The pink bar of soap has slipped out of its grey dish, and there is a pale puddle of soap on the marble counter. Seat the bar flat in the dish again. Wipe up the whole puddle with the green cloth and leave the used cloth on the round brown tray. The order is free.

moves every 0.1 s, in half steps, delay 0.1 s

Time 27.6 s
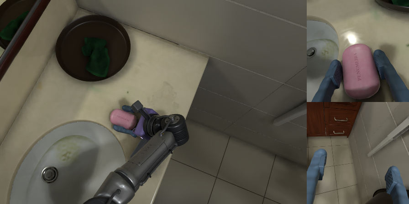C573 R654699243453566559571488570100e730715177 L479730307426561530538500593054e475663233

hold
L500472500500502500500e496496491
L502444500500504500500e496472484
L507434494500512500500e503428477
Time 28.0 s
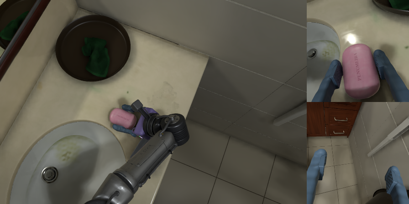C573 R654699244453566558571488570100e730715177 L479726307427561531539500592054e474663232

L510442490500524500500
L513466485500530500500
L514490482500534500500
L514502482500536500500
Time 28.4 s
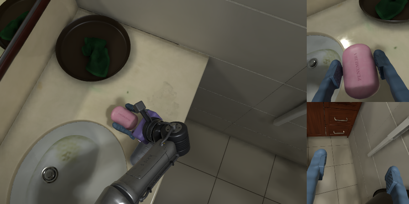C573 R654699243453566558571488570100e730715178 L482717304434561544556500583054e475646225

L516502482500536500500
L518502481500536500500
L516502482498536500500
L516500482498536500500
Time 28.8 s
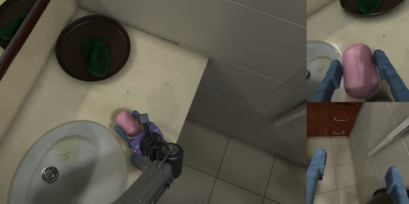C573 R654699243453566558571488570100e730715178 L486717300451560563579500562054e478633214

L518500481500536500500
L518502481500536500500
L516502482500536498500
L518500481500536498500
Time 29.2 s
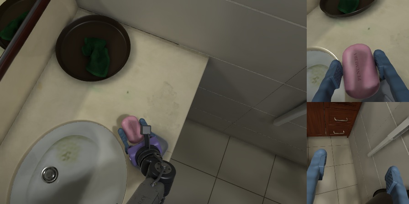C573 R654699243453566558571488570100e730715178 L489718296467561573591500541054e478629207

L518500481500536500500
L518502481500536500500
L518502480500534500500
L518502480500536500500
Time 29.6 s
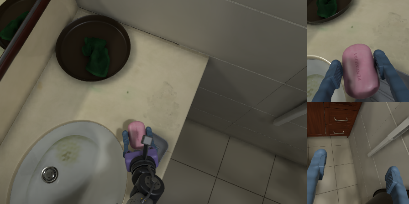C573 R654699243453566558571488570100e730715178 L494718292489561579599500514054e478628197

L518502480500536500500
L516502480500536500500
L516502480498536500500
L518502480498536500500
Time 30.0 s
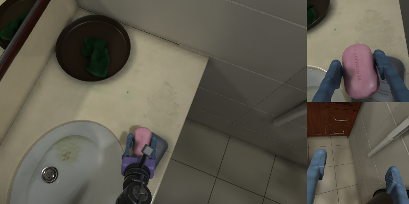C573 R654699243453566558571488570100e730715178 L498719287511561579599500486054e475632186

L520500479500536500500
L517500478500536500500
L516502478500534500500
L512502483500528500500
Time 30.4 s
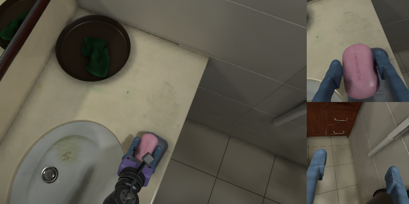C573 R654699243453566558571488570100e730715178 L502719283532561573592500460054e473639178

L511502487500522500500
L506500492500512500500
hold
hold
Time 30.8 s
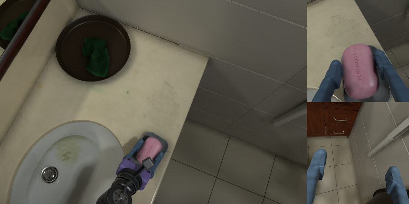C573 R654699243453566558571488570100e730715178 L504719280541561568585500448054e471644175

hold
L500520502
L500538502
L500538500
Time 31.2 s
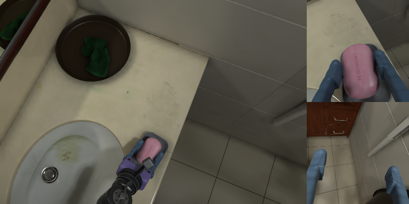C573 R654699243453566559571488570100e730715178 L504722280541561568585500448054e471645175

L500530500500500500510
L502516500500500500509
L500506500
hold
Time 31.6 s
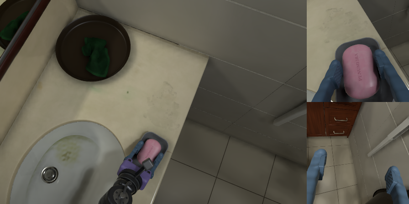C573 R654699243453566559571488570100e730715178 L504727281541560568585500448056e469650177

hold
hold
hold
hold
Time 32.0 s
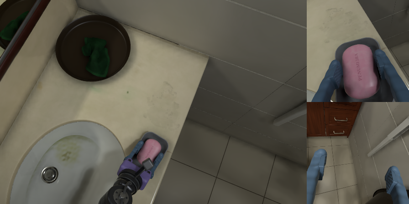C573 R654699243453566559571488570100e730715178 L504727281541560568585500448056e469650177

hold
hold
hold
hold
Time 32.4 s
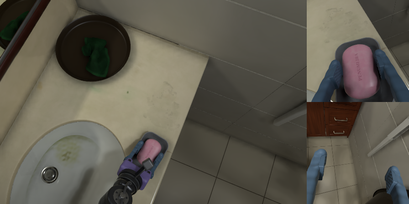C573 R654699243453566559571488570100e730715178 L504727281541560568585500448056e469650177

hold
hold
hold
hold
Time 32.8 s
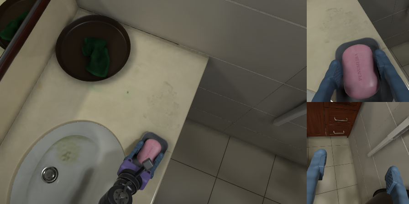C573 R654699243453566559571488570100e730715178 L504727281541560568585500448056e469650177

hold
hold
hold
L500498498498500500514
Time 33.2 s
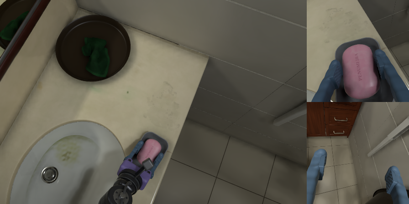C573 R654699243453566559571488570100e730715178 L504727281541560568585500448056e469650177

L500488498
L500466498
L497444495500500500504
L491422488
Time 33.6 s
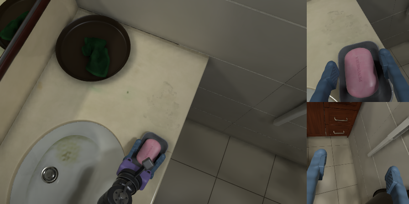C573 R654699244453566558571488570100e730715178 L504722280541561568585500448073e470647176

L489414480500500500508
L486420474
L484430473
L484436473502502498504e510532436
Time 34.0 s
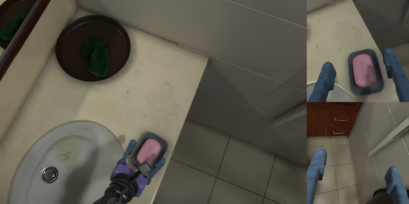C573 R654699243453566559571488570100e730715178 L500702274541561568586500448081e479636164

L486444474e486604429
L483454479500500500500e479624445
L487474489e488578476
Le496524493
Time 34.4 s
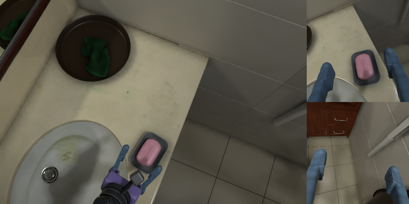C573 R654699243453566558571488570100e730715177 L497693270541560568585500448085e477653153

hold
hold
R500500500
hold
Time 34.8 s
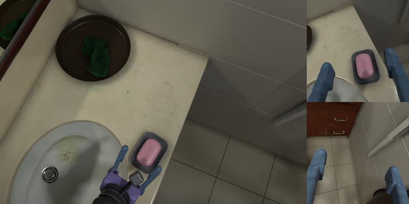C573 R654699243453566558571488570100e730715177 L497693270541561568585500448085e476656152

hold
hold
hold
hold
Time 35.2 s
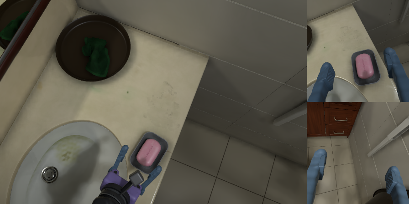C573 R654699243453566558571488570100e730715177 L497693270541561568585500448085e476656152

hold
hold
hold
hold
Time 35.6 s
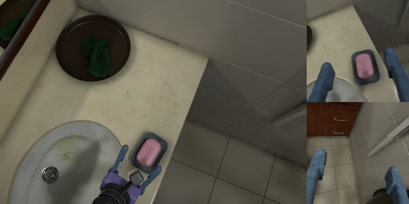C573 R654699243453566559571488570100e730715177 L497693270541561568585500448085e476656152

hold
hold
hold
hold
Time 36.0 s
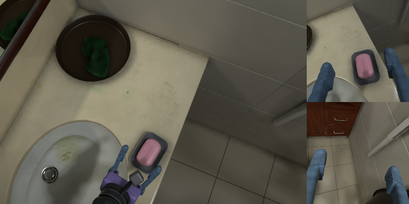C573 R654699243453566559571488570100e730715177 L497693270541561568585500448085e476656152

done
